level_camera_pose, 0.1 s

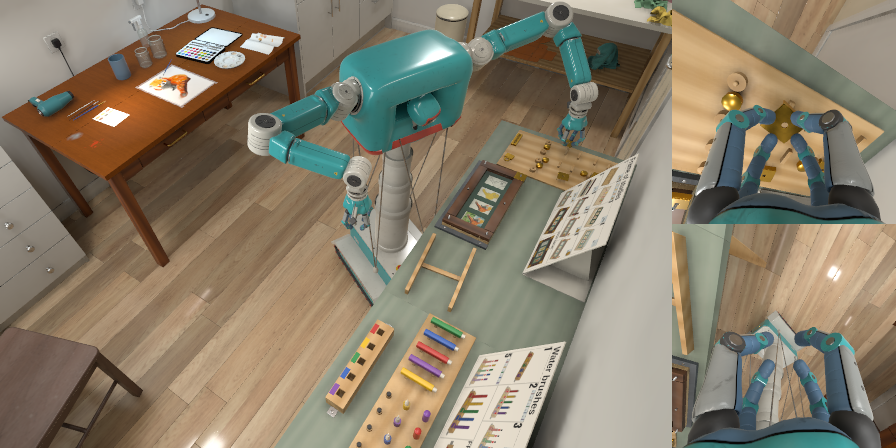R 23 1085 914, -1 100 0, -57 0 82, 36, tips 0 -24 123, 25 0 123, 0 25 123, -25 0 123. L 858 1180 1380, 9 100 -2, 77 -6 64, 26, tips 0 19 122, 22 0 122, 0 -20 122, -20 0 122. Base. Camera 1246, -3 77 64, 100 4 0
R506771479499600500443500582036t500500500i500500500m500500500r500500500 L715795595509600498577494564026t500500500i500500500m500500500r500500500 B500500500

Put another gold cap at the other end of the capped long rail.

R506771478499600500443500582036t500501499i500500501 L709792589509600499581493558011t500493497i488500495m500511496r511500496
